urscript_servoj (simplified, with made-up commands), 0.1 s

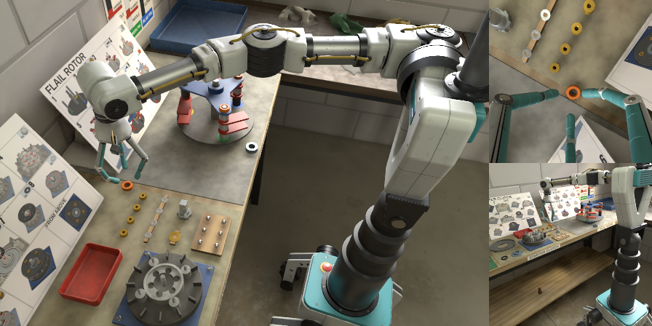R joints 93 -13 -97 39 94 -85 45, 708 130 855, -1 -1 -100, 99 12 -1, 45, tips 0 -29 199, 25 14 199, -25 15 200. Torso joints 305. Base. Camera 234 673 1624, 18 -66 -73, -95 -31 5
servoj([1.6162, -0.2230, -1.6874, 0.6817, 1.6420, -1.4915, 0.7835])
rq_move(189)
set_thumb([0.000, -0.029, 0.199])
set_index([0.025, 0.014, 0.199])
set_middle([-0.025, 0.015, 0.200])
set_torso([0.305])
set_base([0.000, 0.000, 0.0000])

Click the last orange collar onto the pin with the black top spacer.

servoj([1.6021, -0.2569, -1.6897, 0.6227, 1.6307, -1.4773, 0.7591])
set_thumb([0.000, -0.029, 0.198])
set_base([0.000, 0.000, 0.0002])
